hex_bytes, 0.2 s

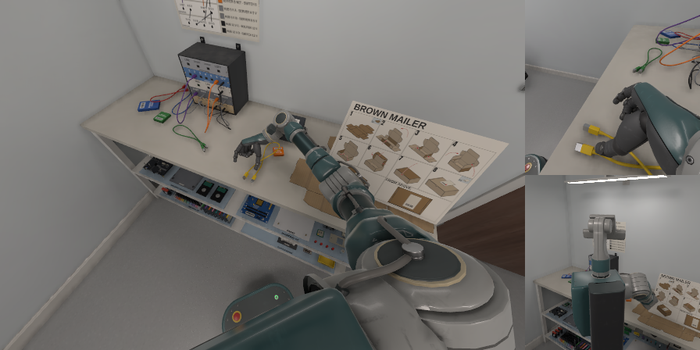R -69 588 472, -27 80 -54, -91 -4 40, 53, tips 15 0 124, 15 93 125, 6 43 74, -10 40 66, -21 39 59. Base. Camera 632, 0 82 57, 100 0 0

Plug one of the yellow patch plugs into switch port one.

89189B8D47548A9790721800800800800800800800800800800800800800800800800800800
